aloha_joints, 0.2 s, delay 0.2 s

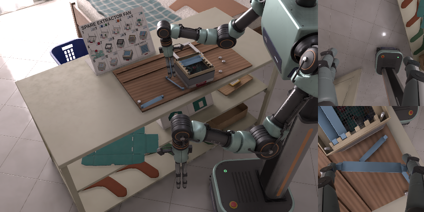R joints 21 19 81 19 -113 -90, 483 -366 141, -18 2 -98, 5 100 1, 126, tips 0 -78 144, 12 70 148, -12 80 144. L joints 21 14 94 15 -115 91, 512 318 192, 0 0 -100, 0 -100 0, 126, tips 0 75 145, 12 -74 147, -12 -74 147. Torso joints 853. Base. Camera 608 982 1214, -3 -70 -71, -100 6 -2
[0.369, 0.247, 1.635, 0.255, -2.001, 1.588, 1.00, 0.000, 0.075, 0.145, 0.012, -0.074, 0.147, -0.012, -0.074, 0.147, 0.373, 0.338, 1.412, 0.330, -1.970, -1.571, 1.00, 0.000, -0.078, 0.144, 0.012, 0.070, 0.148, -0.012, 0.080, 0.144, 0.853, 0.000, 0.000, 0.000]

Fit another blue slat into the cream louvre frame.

[0.370, 0.246, 1.634, 0.254, -2.001, 1.588, 1.00, 0.000, 0.075, 0.145, 0.012, -0.074, 0.147, -0.012, -0.074, 0.147, 0.105, 0.615, 1.674, 0.751, -1.893, -0.878, 0.96, 0.000, -0.071, 0.147, 0.012, 0.070, 0.148, -0.012, 0.067, 0.149, 0.853, 0.000, 0.000, 0.000]
